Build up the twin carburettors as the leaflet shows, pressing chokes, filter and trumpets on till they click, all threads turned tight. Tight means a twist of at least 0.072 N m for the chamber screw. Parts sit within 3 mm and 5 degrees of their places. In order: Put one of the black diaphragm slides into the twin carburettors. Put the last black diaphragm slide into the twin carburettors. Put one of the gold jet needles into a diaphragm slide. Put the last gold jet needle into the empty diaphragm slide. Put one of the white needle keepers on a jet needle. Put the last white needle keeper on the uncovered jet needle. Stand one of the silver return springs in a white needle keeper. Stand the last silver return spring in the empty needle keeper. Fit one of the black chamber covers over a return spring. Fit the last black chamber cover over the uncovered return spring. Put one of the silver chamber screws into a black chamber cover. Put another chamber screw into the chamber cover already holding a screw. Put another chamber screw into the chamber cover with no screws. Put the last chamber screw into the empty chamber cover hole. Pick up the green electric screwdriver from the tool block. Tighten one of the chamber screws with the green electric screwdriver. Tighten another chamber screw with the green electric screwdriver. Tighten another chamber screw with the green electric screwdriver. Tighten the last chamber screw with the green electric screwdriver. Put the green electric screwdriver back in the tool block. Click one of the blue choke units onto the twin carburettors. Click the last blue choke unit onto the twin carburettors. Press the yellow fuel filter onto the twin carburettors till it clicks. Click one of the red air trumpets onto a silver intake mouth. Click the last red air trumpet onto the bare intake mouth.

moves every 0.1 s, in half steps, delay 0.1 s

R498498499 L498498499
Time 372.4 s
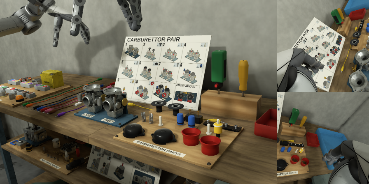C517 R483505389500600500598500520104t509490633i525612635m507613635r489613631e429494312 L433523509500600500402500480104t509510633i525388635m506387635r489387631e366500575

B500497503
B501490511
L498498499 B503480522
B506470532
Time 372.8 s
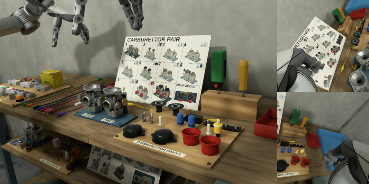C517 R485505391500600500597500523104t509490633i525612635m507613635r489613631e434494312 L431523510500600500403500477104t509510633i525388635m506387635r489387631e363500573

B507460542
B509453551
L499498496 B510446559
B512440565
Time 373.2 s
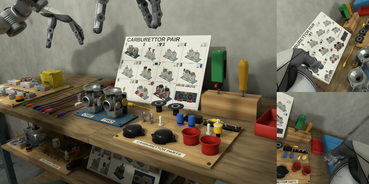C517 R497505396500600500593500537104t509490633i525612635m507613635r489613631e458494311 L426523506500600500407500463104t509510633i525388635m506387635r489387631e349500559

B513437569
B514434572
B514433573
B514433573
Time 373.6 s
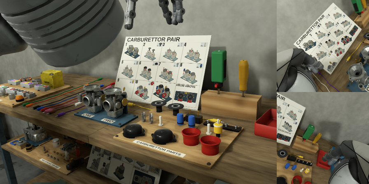C517 R511505409500600500583500556104t509490633i525612635m507613635r489613631e491494317 L419523500500600500417500444104t509510633i525388635m506387635r489387631e332500536

B513436570
R496498501 B512440566
B510445560
B509451553
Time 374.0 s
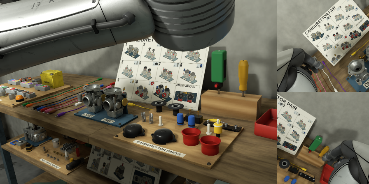C517 R522505422500600500570500571104t509490633i525612635m507613635r489613631e520494329 L413523494500600500430500429104t509510633i525388635m506387635r489387631e320500511

B508459545
B506468535
B503478524
B502488514
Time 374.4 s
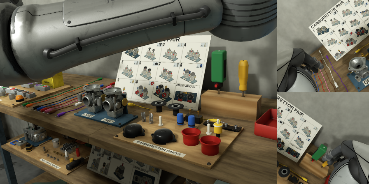C517 R527505431499600500562500579104t509490633i525612635m507613635r489613631e535494337 L411523490500600500438500421104t509510633i525388635m506387635r489387631e316500497

hold
hold
hold
hold
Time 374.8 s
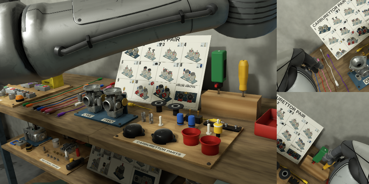C517 R526505432500600500561500579104t509490633i525612635m507613635r489613631e536494338 L410523490500600500439500421104t509510633i525388635m506387635r489387631e316500496

hold
hold
hold
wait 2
Rr500493501
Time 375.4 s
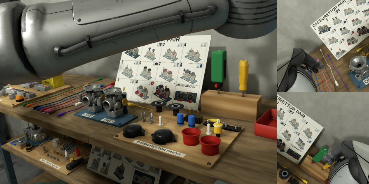C517 R527505432500600500561500579104t509490633i525612635m507613635r489613631e536494338 L410523490500600500439500421104t509510633i525388635m506387635r489387631e316500496

Rr499465497
Ri501500500r500435471
Rr500443448
Rr503470446
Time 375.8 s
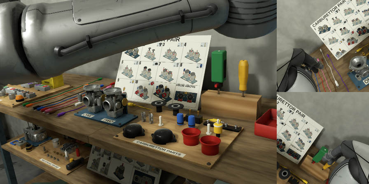C517 R527505432500600500561500579104t509490633i526612635m507613635r488550604e536494338 L410523490500600500439500421104t509510633i525388635m506387635r489387631e316500496

Rr501494468
hold
Rr500499497
R497506503t501505501i500496501m500497500 L498498500498500500500t500497501i500503501m500503500r500503500
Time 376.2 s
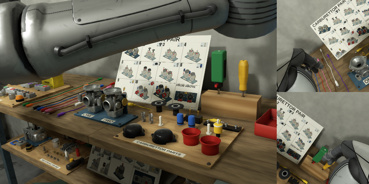C517 R527505432500600500561500579104t509490633i526612635m507613635r489543572e536494338 L410523490500600500439500421104t509510633i525388635m506387635r489387631e316500496

R493520512t501508501i500493501m500493500 L497498503494498499500t501494501i500507501m500507500r500507500
R488540528t502511500i500490500m500490500 L496500509487498499500t501491500i500509500m500510500r500510500
R484560543t502510500i500490500m500489500 L494502516479496497500t502490500i500510500m500511500r500510500
R480576554t502510500i500491499m500490500 L491502523470494497500t502491499i500509499m500510500r500510500
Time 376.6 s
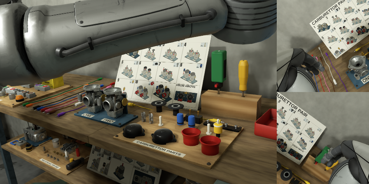C517 R525513438500600500561500579084t511502634i526601636m506602635r489543572e536498343 L409523491501600490440493420086t510500634i525398636m506398635r489397631e314501496

R477582557t501505500i500496500m500495500 L488502526467492498500t502491500i500510500m500510500r500511500
R477584557t501505500i500496500m500495500 L488502526465492498500t502490500i500510500m500511500r500511500
R477586557t500503500m500498500 L488502526463494499500t502489500i500511500m500511500r500511500
R477584557t501518499i499490500m500491499r500501498 L490504525465494498500t502489500i500511500m500511500r500511500
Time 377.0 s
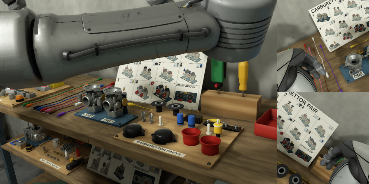C517 R520532451500600499561501579070t512508634i526595636m506595635r489543572e536506353 L407524496503593464444472422061t512488634i525411636m506411635r489411631e312505495

R477584559t500501500i500499500m500498500r500501500 L490504525465492498500t502489500i500511500m500511500r500511500
R479584559i500500499m500499500e484554551 L490504525465492498500t502490501i500511500m500511500r500511500
R479584559i500503500r500500501e481556550 L490504525464492496500t501491501i500511500m500511500r500511500
R479582557e478552551 L490504525464492496500t501491500i500506500m500505500r500505500
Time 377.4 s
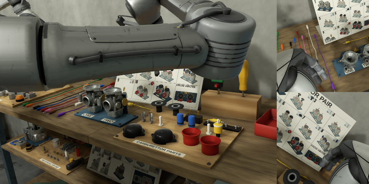C517 R516551464499600499561501579066t512510634i525593635m506593635r489544571e532517364 L405524502507580441448452429035t514476634i525425636m506425635r489425631e313510495

R479576550 L490506525465492498500t501496500i500506500m500505500r500505500
R483562541 L489506523465492498500t501495500i500503500m500503500r500503500
R490540525 L489506521465494498500t501491498i500506499m500503499
R495520512 L489506521465494498500t500499500i500501500m500501500
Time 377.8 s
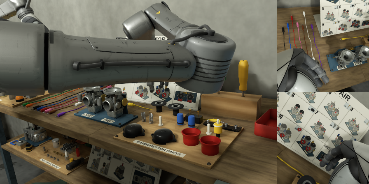C517 R512564474500600499561501579067t512509634i525593636m506593635r489544571e528524372 L403525507511561422451435442021t515468634i525431635m506430635r489430631e315515496

R499506502 L491504521465492498500t500500501
L491506521463492499500t500503501
L491508521463494499500e517512504
L491506521465494498500e517510504
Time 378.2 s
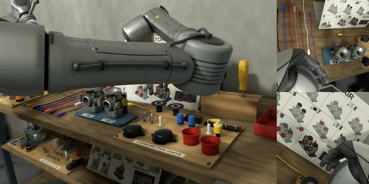C517 R512566474500600500561500579067t512509634i525593636m506593635r489544571e528524372 L401526512517537408453421460022t515468635i525431636m506430635r489430631e318519496

L491504521465492498500e522516505
L491506521465492498500e520510505
L490508519465494498500e519510503
L490506519465494498500
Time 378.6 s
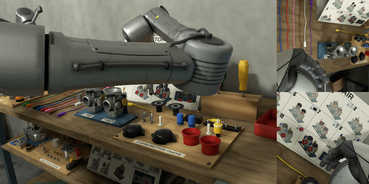C517 R512565474500600500561500579067t512509634i525593636m506593635r489544571e528525372 L399527517522511403453414480022t515469634i525431636m506430635r489430631e320521497

L490506517465494498500
L491506515467494498500e521516503
L493504512475494498500e515508502
L495502505484496500500e515508502
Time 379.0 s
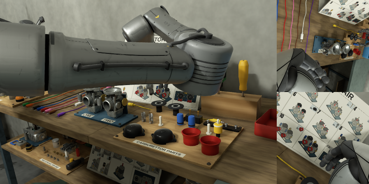C517 R512565474500600500561500579067t512509634i525593636m506593635r489544571e528525372 L398527521527487404453412498022t515469634i525431636m506430635r489430631e323525497

L498502500490498500500
L500498498494498499500
L500498498
hold
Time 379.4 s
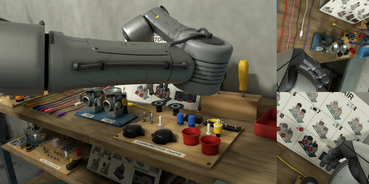C517 R512565474500600500561500579067t512509634i525593636m506593635r489544571e528524372 L397527522528482406453412503022t515469634i525431636m506430635r489430631e324526497

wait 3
L501496494
R501496496 L500494492
hold
hold
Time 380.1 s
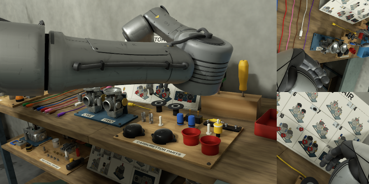C517 R512565474500600500561500579067t512509634i525593636m506593635r489544571e528524372 L397527521528482406453412503022t515469634i525431636m506430635r489430631e323526497

hold
R501524498
R501548498
R503564495
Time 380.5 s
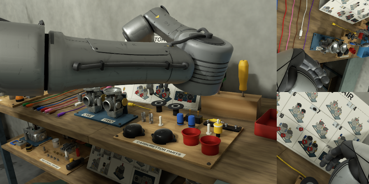C517 R512567474500600500561500579067t512509634i525593636m506593635r489544571e528525372 L397527521528482406453412503022t515469634i525431636m506430635r489430631e323526497

R503566495502502500500
R501554496e492534500 L501498496
R500538498e492532500
R500520498e493520504
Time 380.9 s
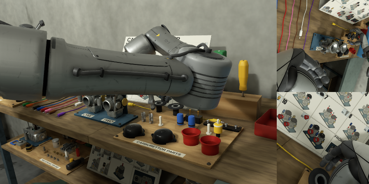C517 R513581474500600500562500579067t512509634i525593636m506593635r489544571e527533371 L397527521528482406453412503022t515469634i525431636m506430635r489430631e323526497

Re497506503
hold
hold
Rt500502500i500499500m500498500
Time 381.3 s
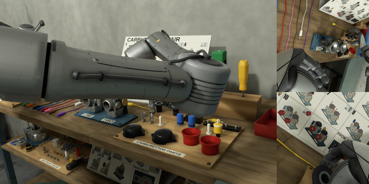C517 R513583474500600500562500579067t512509634i525593636m506593635r489544571e527534371 L397527521528482406453412503022t515469634i525431636m506430635r489430631e323526497

Rt501505500i500496500m500495500
Rt501505500
Rt501505500i500496500m500495500
Rt501504500i500495500m500495500
Rt501504500m500495500
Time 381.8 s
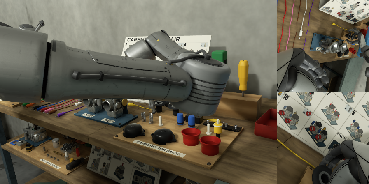C517 R513583474500600500562500579058t513514634i525589636m506588635r489544571e527534371 L397527521528482406453412503022t515469634i525431636m506430635r489430631e323526497

Rt501504500i500495500m500495500
Ri500495500m500495500
Rt501503500i500495500m500495500
Rt501503500i500494500m500495500
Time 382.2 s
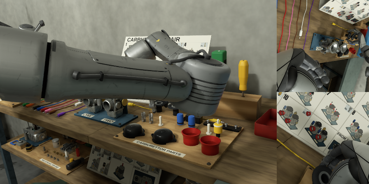C517 R513583474500600500562500579047t513519634i525583636m506581635r489544571e527534371 L397527521528482406453412503022t515469634i525431636m506430635r489430631e323526497

Rt501504500i500494500m500495500
Ri500494500m500495500
Rt501504500i500494500m501495500
Rt500499500i500500499m501495500
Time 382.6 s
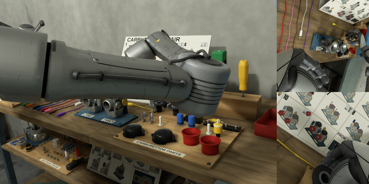C517 R513583474500600500562500579037t514522634i525576636m506574635r489544571e527534371 L397527521528482406453412503022t515469634i525431636m506430635r489430631e323526497

Rm500495500
Rm500495500
Ri500501500m500495500
Rt500502500m500499500
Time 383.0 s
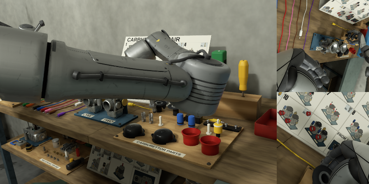C517 R513583474500600500562500579036t514520634i525576635m507568635r489544571e527534371 L397527521528482406453412503022t515469634i525431636m506430635r489430631e323526497

Rt501508499i500499500m500499499r500500498
Rt501507499r500500497
Rt500506499i500498500m500497499r500500497
Rt500504500i500497500r500500497
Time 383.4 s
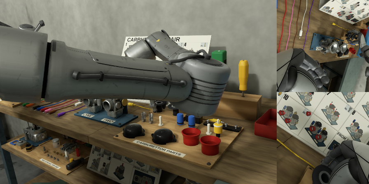C517 R513583474500600500562500579032t514524634i525576635m507569635r489544569e527534371 L397527521528482406453412503022t515469634i525431636m506430635r489430631e323526497

Rt500503500r500500497
Rt500504500i500498500r500500497
Rt500505500r500501497
R501496496
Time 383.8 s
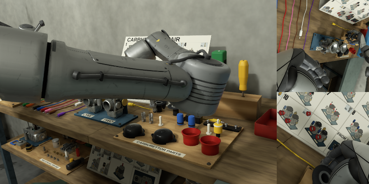C517 R513583474500600500562500579032t514523634i526575635m507568635r489544566e527534371 L397527521528482406453412503022t515469634i525431636m506430635r489430631e323526497

R501482496
R500466498
R500448498
R499434496
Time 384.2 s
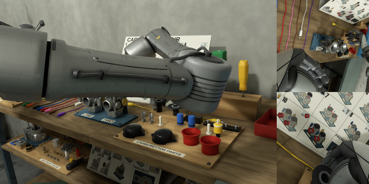C517 R513578474500600501562499579032t514523634i526576635m507568635r489545564e527530371 L397527521528482406453412503022t515469634i525431636m506430635r489430631e323526497

R498418499
R490410500
R465416509e490464535
R440432517
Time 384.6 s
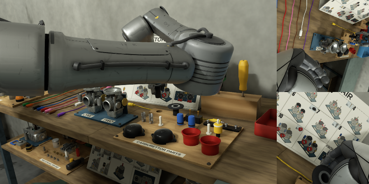C517 R511561475500600501562499579032t514523634i526576635m507568635r489545564e528521374 L397527521528482406453412503022t515469634i525431636m506430635r489430631e323526497

R419456524t500505499
R406476529t500505499
R400492529t500505499
R400496529498498500500t500505499e451500570
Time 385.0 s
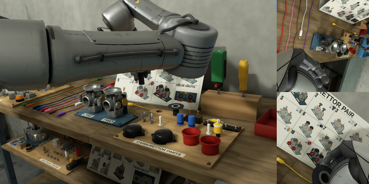C517 R493553481500600500562500579032t514524634i526576635m507568635r489545564e521517388 L397527521528482406453412503022t515469634i525431636m506430635r489430631e323526497

R400498529e443504572
R400498529e443500568
R400498529e440500564
R402498528e433502564
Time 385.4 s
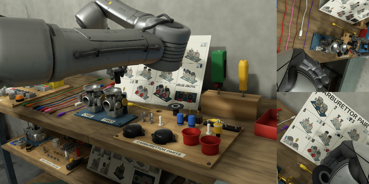C517 R474553487500600499561501579032t514524634i526576635m507568635r489545564e512517399 L397527521528482406453412503022t515469634i525431636m506430635r489430631e323526497

R408498527t500504499
R419498524t499504499
R440498517t499504499e459482533
R463498507t499504500e474474521
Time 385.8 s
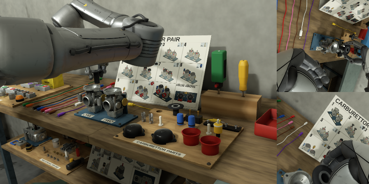C517 R454553494500600499561501579032t514524634i526576635m507568635r489545564e499516411 L397527521528482406453412503022t515469634i525431636m506430635r489430631e323526497

R484498500t499504500e490480509
Rt499504500e497494503
Rt499505499
Rt500505499
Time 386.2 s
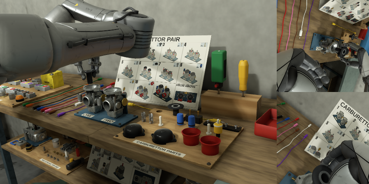C517 R449553495500600499561500579032t514523634i526576635m507568635r489545564e496512414 L397527521528482406453412503022t515469634i525431636m506430635r489430631e323526497

R501498498502500500500t499505499
R503502497507500502500t499504499
R505508497510500506500t499504499
R505520495509500504500t499504499
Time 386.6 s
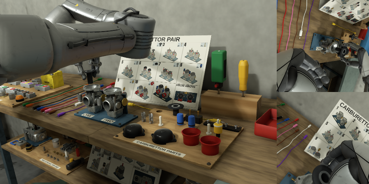C517 R450554495499600503561499579032t514524634i526576635m507568635r489545564e498514412 L397527521528482406453412503022t515469634i525431636m506430635r489430631e323526497

R503532495505500503500t499504500
R501532498502500501500t499504500
R501526498t499504500
R500512498t499505499
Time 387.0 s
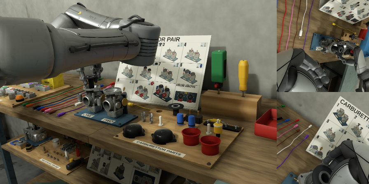C517 R450560495497600506561497579032t514523634i526576635m507568635r489545564e499518411 L397527521528482406453412503022t515469634i525431636m506430635r489430631e323526497

Rt499505499
R501498496t499505499
Rt499504499
Rt499503500
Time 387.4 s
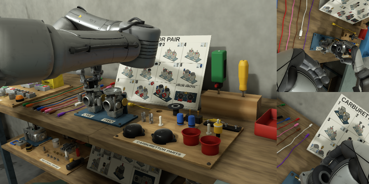C517 R450561495497600506561497579032t514524634i526576635m507568635r489545564e499518411 L397527521528482406453412503022t515469634i525431636m506430635r489430631e323526497

Rt500501500i500499500m500499500
R500494498t500499500i500501500m500501500
hold
Ri500501500m500501500
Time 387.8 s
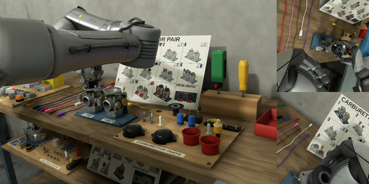C517 R450561495497600506561497579034t514522634i526576635m507569635r489545564e499518411 L397527521528482406453412503022t515469634i525431636m506430635r489430631e323526497

Rt500499500i500501500m500501500
Rt500497500i500503500m500503500
Rt499493500i500507500m500509500r500499502
Rt498491500i500509500m500515500r500499504
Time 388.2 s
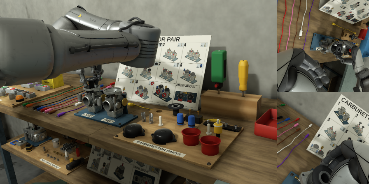C517 R450561495497600506561497579038t514520634i526579635m507571635r489545564e499518411 L397527521528482406453412503022t515469634i525431636m506430635r489430631e323526497

Rt498490500i500511500m500517500r500499505
Rt499491500i500509500m500513500r500499505
Rt499495500i500505500
Rt500499500r500500502
